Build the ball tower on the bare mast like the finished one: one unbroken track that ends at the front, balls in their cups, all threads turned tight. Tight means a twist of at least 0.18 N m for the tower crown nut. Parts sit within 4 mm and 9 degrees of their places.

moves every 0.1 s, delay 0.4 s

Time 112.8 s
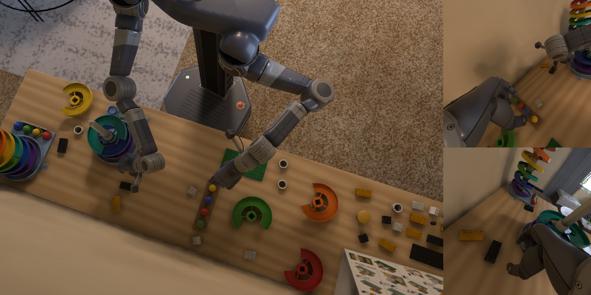C578 R404860298490598482406497535031t515515624i515579625m506543574r490540566l479539560e406805369 L495813292475596512568509573027t515483625i515424626m507456574r490460566l479461560e581788357

B491548500
B491552500
B490554500
R500500501 B490557500
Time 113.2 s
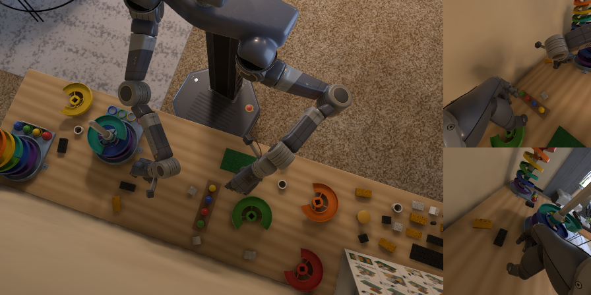C578 R419860294490598482406496535031t515515624i515579625m506543574r490540566l479539560e420805365 L510813288475596512568508573027t515483625i515424626m507456574r490460566l479461560e595787352

B489559500
B489561500
B488562500
B488563500
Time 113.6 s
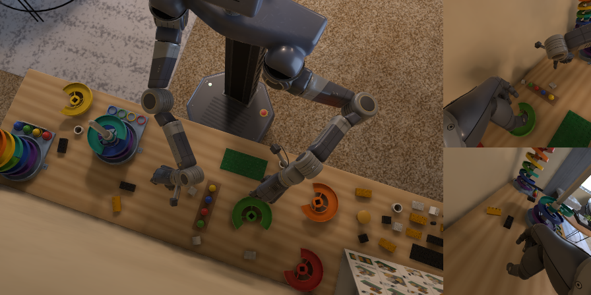C578 R441860286489598482406496535031t515515624i515579625m506543574r490540566l479539560e442805357 L532813280475596512568508573027t515483625i515424626m507456574r490460566l479461560e617787345

B489563500
B489562500
B489561500
B489559500
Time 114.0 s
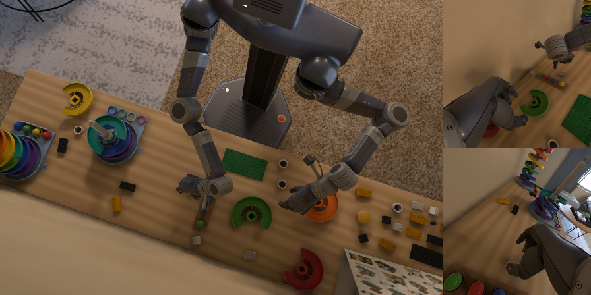C578 R464860278489598482406496535031t515515624i515579625m506543574r490540566l479539560e468805348 L554813272475596512568508573027t515483625i515424626m507456574r490460566l479461560e643787336

B489556500
B490554500
B491551500
L499499501 B492547500
